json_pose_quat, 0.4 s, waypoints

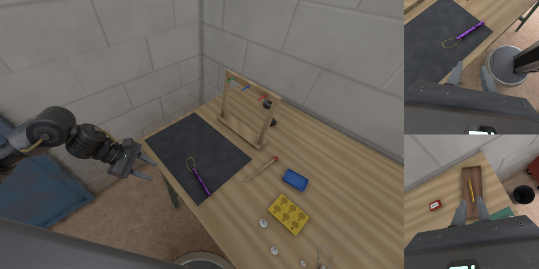R 178 -897 169, 35 -47 -81, -80 -60 0, 24. L 375 241 82, 13 -65 -75, -98 4 -20, 40. Camera 127 16 597, 64 13 -75, 20 -98 0
{"right": {"position": [0.178, -0.897, 0.169], "rotation": [0.138, 0.852, -0.423, 0.274], "gripper": 0.024}, "left": {"position": [0.375, 0.241, 0.082], "rotation": [0.179, 0.623, -0.698, 0.305], "gripper": 0.040}}

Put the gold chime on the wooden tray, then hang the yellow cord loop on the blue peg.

{"right": {"position": [0.178, -0.897, 0.168], "rotation": [0.138, 0.852, -0.423, 0.275]}, "left": {"position": [0.385, 0.147, 0.064], "rotation": [0.177, 0.475, -0.840, 0.193]}}
